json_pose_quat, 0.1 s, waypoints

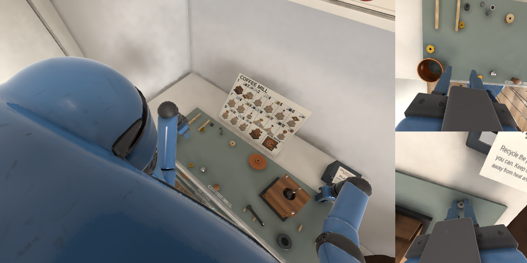R 606 -280 22, 1 0 -100, 49 -87 0, 16. L 368 403 173, 26 -3 -97, -9 -100 0, 45. Base. Camera 82 47 882, 40 37 -84, 67 -74 0
{"right": {"position": [0.606, -0.280, 0.022], "rotation": [0.000, 0.968, 0.252, 0.003], "gripper": 0.016}, "left": {"position": [0.368, 0.403, 0.173], "rotation": [0.007, 0.990, -0.044, 0.131], "gripper": 0.045}, "base": [0.000, 0.000, 0.000]}

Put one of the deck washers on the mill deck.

{"right": {"position": [0.606, -0.280, 0.042], "rotation": [0.001, 0.968, 0.252, 0.004], "gripper": 0.013}, "left": {"position": [0.367, 0.402, 0.173]}}
